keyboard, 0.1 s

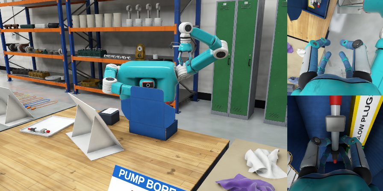R 39 628 1515, -2 100 -5, -97 -3 -25, 25, tips 0 -17 122, 17 0 122, 0 21 122, -21 0 122. L 254 229 1571, 0 100 1, -56 0 83, 36, tips 0 25 123, 25 0 123, 0 -24 123, -24 0 123. Base. Camera 1454, -1 26 96, 100 2 0

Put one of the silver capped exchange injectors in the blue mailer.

R> f3 x14 thumb 0 -5 3 index 7 1 4 middle 1 7 4 ring -7 1 4
